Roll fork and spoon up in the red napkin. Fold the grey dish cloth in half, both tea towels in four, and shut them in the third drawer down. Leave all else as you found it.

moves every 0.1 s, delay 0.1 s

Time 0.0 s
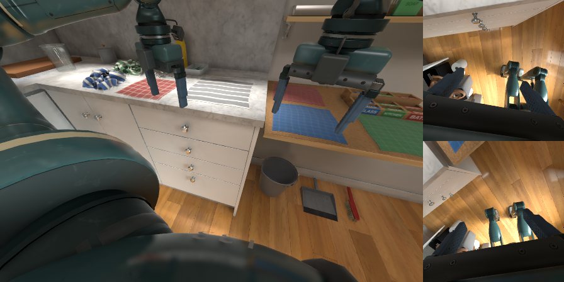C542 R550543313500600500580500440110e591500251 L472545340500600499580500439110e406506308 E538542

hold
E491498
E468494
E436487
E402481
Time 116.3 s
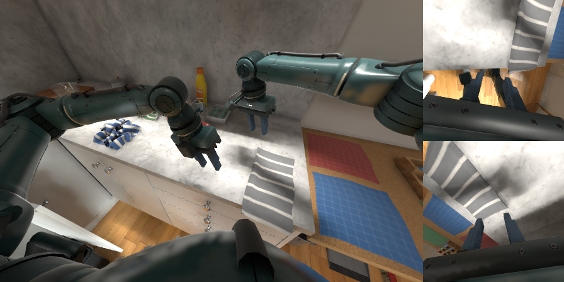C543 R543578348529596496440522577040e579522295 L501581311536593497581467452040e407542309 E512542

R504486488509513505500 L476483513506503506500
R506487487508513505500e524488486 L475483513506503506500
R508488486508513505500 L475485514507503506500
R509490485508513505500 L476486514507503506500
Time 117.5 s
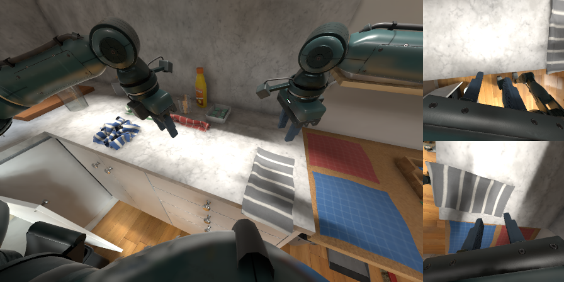C543 R555566329511598519488483598040e611514275 L471563327514597518578501437040e394533298 E512542

R516499483505509503500e519500477 L482494511504502504500
R511500489 L488496507
L496499502501501501500
R500500500500500500500
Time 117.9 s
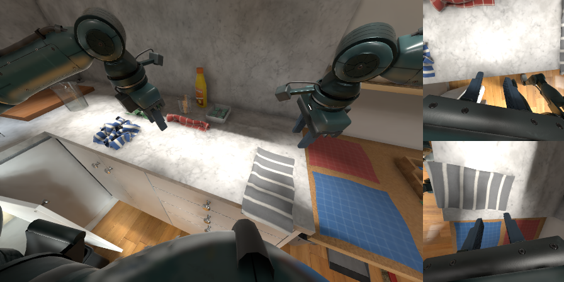C543 R562565323509596525500475597040e619515267 L463560331510597524576508436040e391532295 E512542

L500500500
hold
B501503500
B502508501
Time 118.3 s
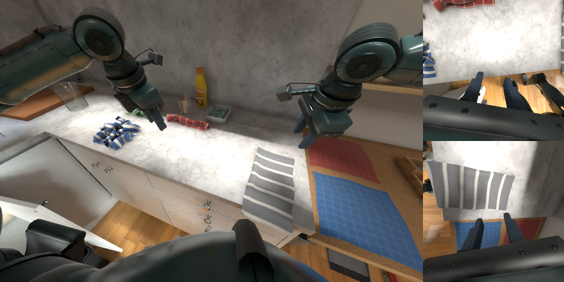C543 R562565323509596525500475597040e619515266 L463560331510597524576509435040e391532295 E512542

B503514502
B504519503
B505523504
B506527505
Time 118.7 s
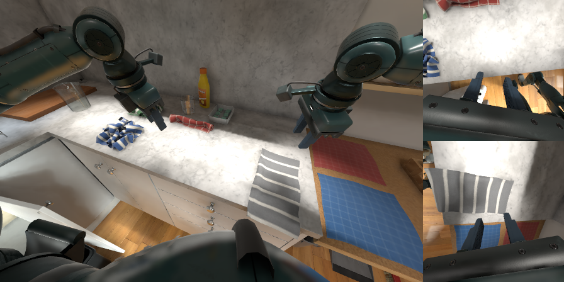C543 R562565323509596525500475597040e619515266 L463560331510597524576509435040e391532295 E512542

B507531505
B507534505
B508536506
B508537506
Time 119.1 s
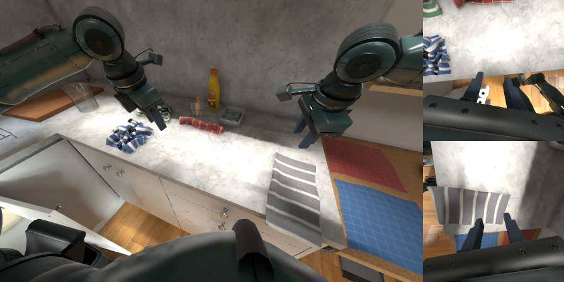C543 R562565323509597525500475597040e619515266 L463560331510597524576509435040e391532295 E512542

B508537506
B508536506
B508535506
B507533505
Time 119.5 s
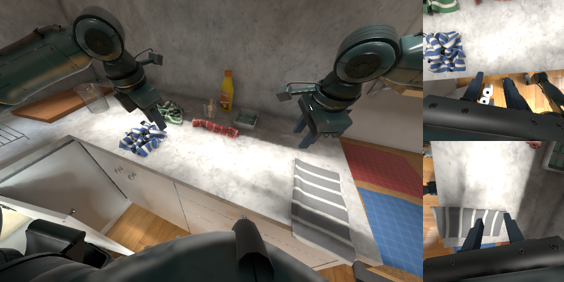C543 R562565323509596525500475597040e620515266 L463560331510597524576508435040e391532295 E512542

B506530504
B506526504
B505522504
B504517503
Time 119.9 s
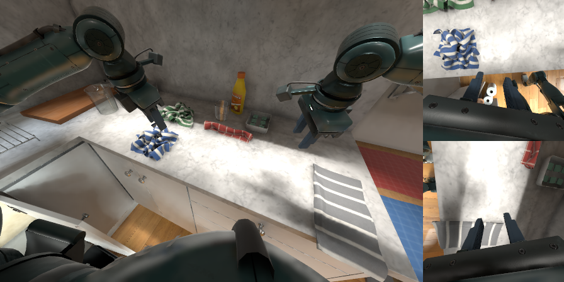C543 R562565323509596525500475597040e620515266 L463560331510597524576508435040e391532295 E512542

B502512502
B501506501
hold
hold
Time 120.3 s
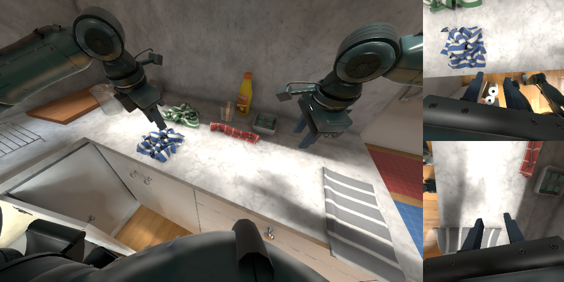C543 R562565323509596525500475597040e620515266 L463560331510597524576508435040e391532295 E512542

L500503501499495500495
L498506502498491499500
L497508503498489498500
L498508503498488498495
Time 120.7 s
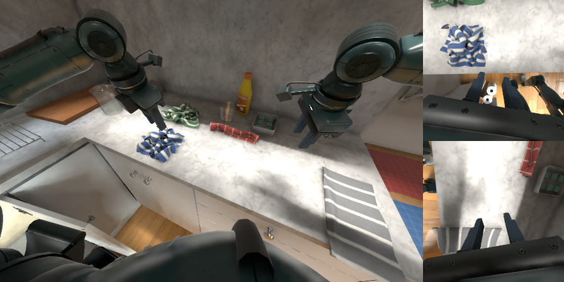C543 R562565323509596525500475597040e619515266 L463562332509597523581507442035e391533295 E512542

L498508503498488499500
L498508503498488499496
L498509503497488498500
L498509503497487498500
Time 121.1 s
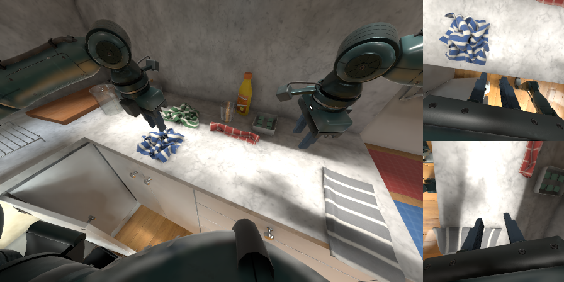C543 R562565323509596525500475597040e619515266 L462565333507597522589504455026e391534295 E512542

L498509503498487499500
L498510503498487499500
L497510503497486498500
L497511504497485498500
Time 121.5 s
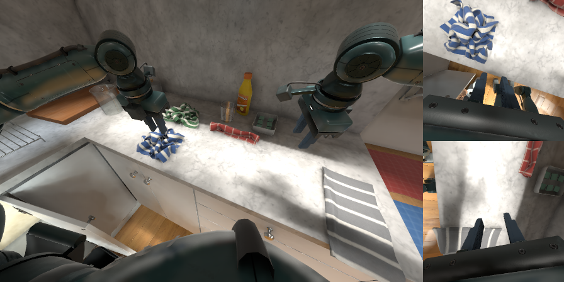C543 R562565323509596525500475597040e619515266 L461570334505598519597500475026e391536295 E512542

L498511504497485498500
L498511503497485498500
L498511503497485498500
L497512503497484498500
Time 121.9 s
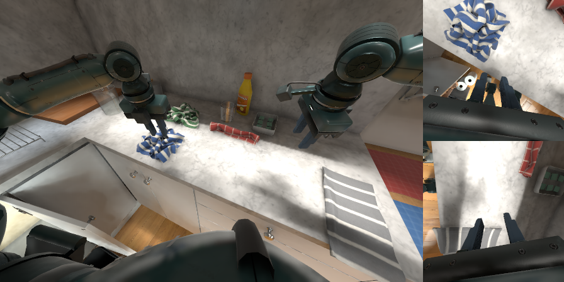C543 R562565323509596525500475597040e619515266 L460574336504599515600496495026e391537296 E512542

L498512503497484498500
L497512503497484498500e499502499
L498512503497484498500e499499499
L498512503497484498500e500501500
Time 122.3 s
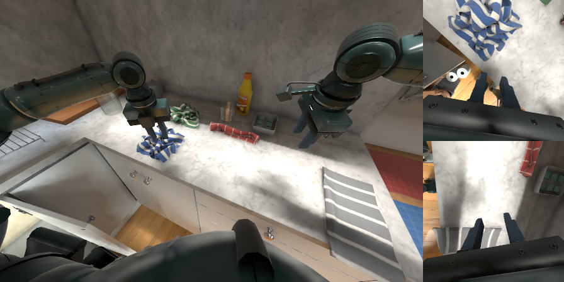C543 R562565323509596525500475597040e619515266 L459579337504599512598494519026e391539296 E512542

L498513503497484499500
L497513503498484499500
L497512503498484500500
L497512503498485500500
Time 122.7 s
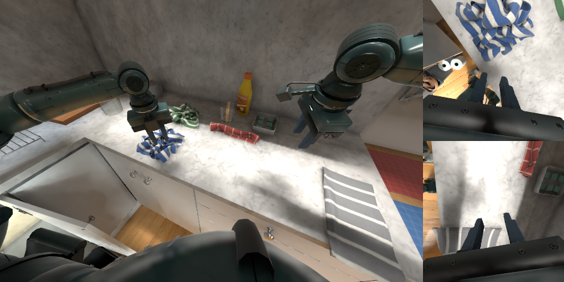C543 R562565323509596525500475597040e619515266 L458584338504600509591493542026e391540296 E512542

L498512503498485500500
L498512502498485500500
L497512502498486500500
L497512502499486500500
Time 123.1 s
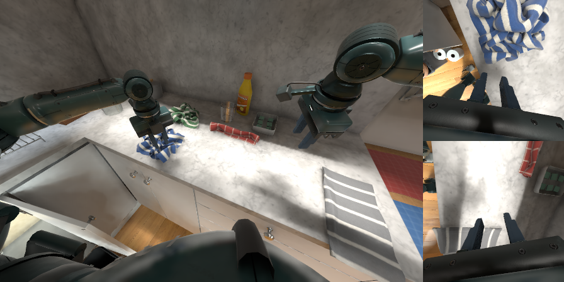C543 R562565323509596525500475597040e619515266 L457590339502600506579495561026e392542297 E512542

L498512502499486500500
L498511502498487500500
L498510502498488500500
L498510502498488500500
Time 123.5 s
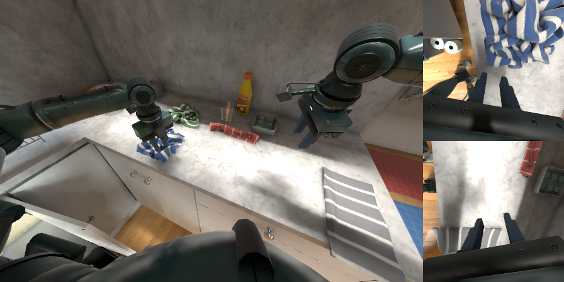C543 R562565323509596525500475597040e619515266 L456594340501600504565497576026e393543297 E512542

L498510502499488500500
L498510502499488500500
L498510502499488500500
L499510501498489500500
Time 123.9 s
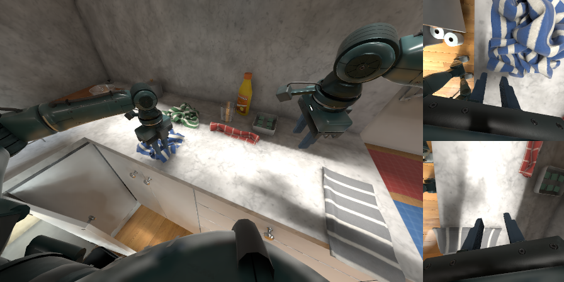C543 R562565323509596525500475597040e619515266 L455599341500600502550499587026e393545297 E512542

L499506501499494500500
hold
hold
L500500500500500500500
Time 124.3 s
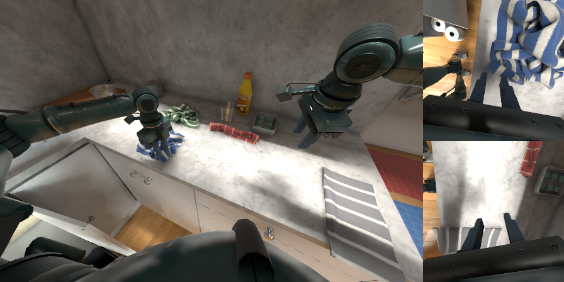C543 R562565323509596525500475597040e619515266 L455602341500600500541500591026e393546298 E512542

hold
L500502500
L501504500
L501507501
L500510502
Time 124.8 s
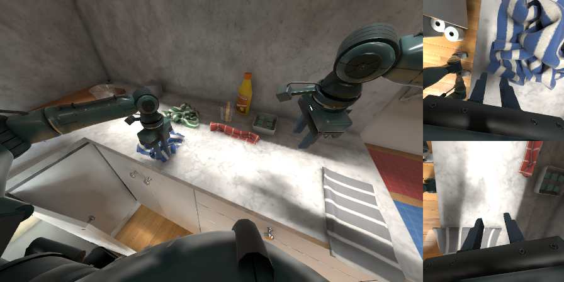C543 R562565323509596525500475597040e619515266 L455603342500600500541500591026e393546298 E512542

L499512502e501500501
L499513502
L500511502
L500511501
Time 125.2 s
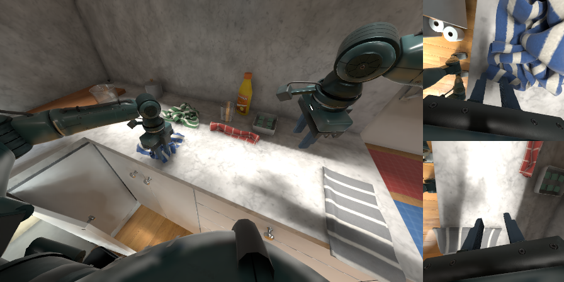C543 R562565323509597525500475597040e619515266 L455607342500600500541500591026e394547298 E512542

L500508501
L500506501
hold
hold
